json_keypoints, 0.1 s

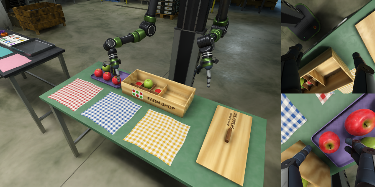R 527 -315 76, -1 0 -100, -53 -85 0, 87, tips 0 -52 145, 12 52 147, -12 52 147. L 339 263 159, 0 0 -100, 69 72 0, 126, tips 0 75 145, 12 -74 147, -12 -74 147. Base. Camera 1309 396 772, -65 -41 -64, -53 85 0
{"right": {"points": [527.4, -314.7, 195.8, 555.0, -269.6, 75.6, 498.5, -360.2, 76.0], "thumb": [0.0, -52.4, 145.4], "index": [11.5, 51.6, 146.6], "middle": [-11.5, 51.5, 146.7]}, "left": {"points": [339.0, 263.0, 278.6, 389.5, 316.1, 158.8, 288.2, 210.8, 158.4], "thumb": [0.0, 75.2, 145.4], "index": [11.5, -74.1, 146.5], "middle": [-11.5, -74.1, 146.5]}, "base": [0.0, 0.0, 0.000]}

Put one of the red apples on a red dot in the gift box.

{"right": {"points": [526.9, -314.3, 176.7, 555.0, -269.0, 56.5, 498.3, -360.2, 56.9], "middle": [-11.5, 51.3, 146.6]}, "left": {"points": [339.2, 262.9, 278.5, 389.7, 316.0, 158.6, 288.4, 210.7, 158.4]}}
